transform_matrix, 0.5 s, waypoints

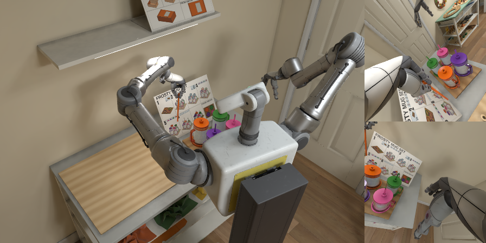R 490 -465 387, 0 0 -100, 100 0 0, 104, tips 9 -10 133, 25 112 135, 7 113 135, -11 113 131. L 711 -34 344, 0 -3 -100, 8 100 -3, 0, tips 17 -41 135, 26 -57 136, 7 -54 136, -11 -45 67. Base. Camera -547 536 1320, 69 -33 -64, -42 -91 1
right matrix: 0.000 1.000 -0.002 0.490 1.000 0.000 0.001 -0.465 0.001 -0.002 -1.000 0.387; gripper: 0.104; thumb: 0.009 -0.010 0.133; index: 0.025 0.112 0.135; middle: 0.007 0.113 0.135; ring: -0.011 0.113 0.131
left matrix: -0.996 0.084 -0.002 0.711 0.084 0.996 -0.031 -0.034 0.000 -0.031 -1.000 0.344; gripper: 0.000; thumb: 0.017 -0.041 0.135; index: 0.026 -0.057 0.136; middle: 0.007 -0.054 0.136; ring: -0.011 -0.045 0.067
base: 0.000 0.000 0.000

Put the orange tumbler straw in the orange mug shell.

right matrix: 0.000 1.000 -0.002 0.489 1.000 0.000 0.002 -0.465 0.002 -0.002 -1.000 0.386
left matrix: -0.996 0.084 -0.001 0.695 0.084 0.996 -0.034 -0.104 -0.002 -0.034 -0.999 0.380; thumb: 0.018 -0.046 0.133; index: 0.025 -0.053 0.135; middle: 0.007 -0.052 0.135; ring: -0.011 -0.044 0.067
